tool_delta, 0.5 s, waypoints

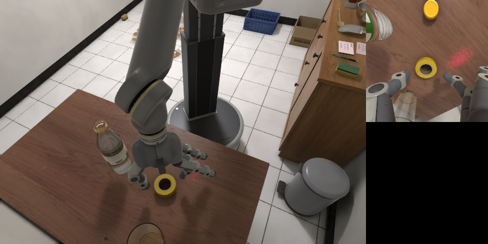R -72 546 244, 3 99 -12, 96 0 27, 80, tips 0 -53 176, 30 122 160, 0 50 178, -30 125 157. Camera 1552, -3 78 63, 100 4 0

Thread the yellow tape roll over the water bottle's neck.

R506499530500500500501t500501500i500504496m500500500r500500500
